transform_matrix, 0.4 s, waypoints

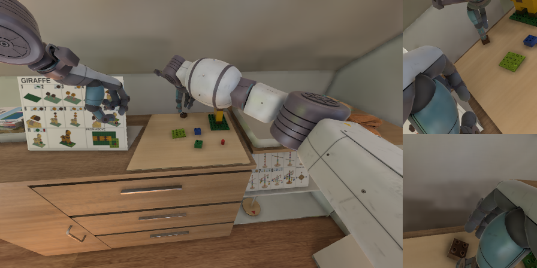R 918 254 925, 6 20 -98, 95 -30 0, 45, tips 21 25 153, 30 90 154, 6 90 154. L 578 361 1035, -1 0 -100, -100 0 1, 9, tips 24 -37 133, 26 -79 136, 9 -54 93. Base. Camera 262 18 1248, 79 16 -59, 20 -98 0
right matrix: 0.291 0.955 0.060 0.918 0.933 -0.297 0.201 0.254 0.210 -0.003 -0.978 0.925; gripper: 0.045; thumb: 0.021 0.025 0.153; index: 0.030 0.090 0.154; middle: 0.006 0.090 0.154
left matrix: -0.002 -1.000 -0.007 0.578 -1.000 0.002 0.004 0.361 -0.004 0.007 -1.000 1.035; gripper: 0.009; thumb: 0.024 -0.037 0.133; index: 0.026 -0.079 0.136; middle: 0.009 -0.054 0.093
base: 0.000 0.000 0.000

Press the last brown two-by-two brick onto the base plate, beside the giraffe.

right matrix: 0.285 0.956 0.062 0.924 0.935 -0.292 0.203 0.258 0.212 0.000 -0.977 0.914; index: 0.030 0.091 0.154
left matrix: -0.002 -1.000 -0.007 0.578 -1.000 0.002 0.004 0.360 -0.004 0.007 -1.000 1.035; index: 0.026 -0.079 0.135; middle: 0.009 -0.054 0.092
